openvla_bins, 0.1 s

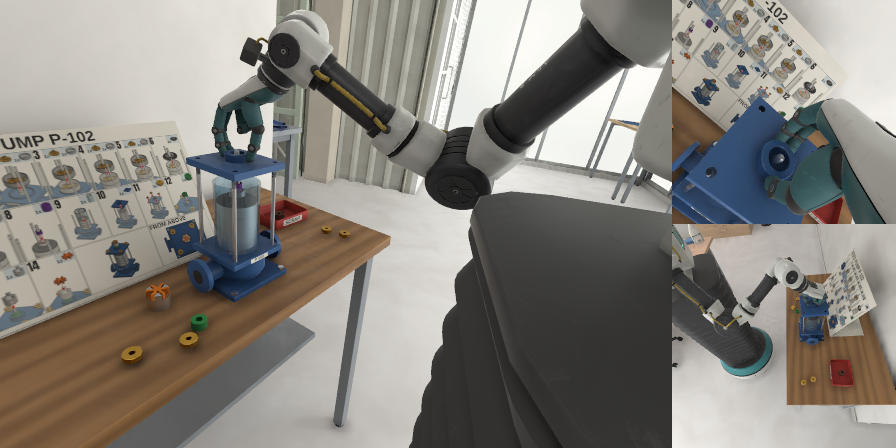R -174 -130 664, -12 90 41, -89 -28 35, 35, tips 15 25 124, 23 76 125, 6 73 124, -10 43 56, -22 42 51. Base. Camera 435, 10 -90 -42

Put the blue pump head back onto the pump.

128 129 129 128 128 128 53 128 128 128 128 128 128 128 128 128 128 128 128 128 128 128 128 128 128
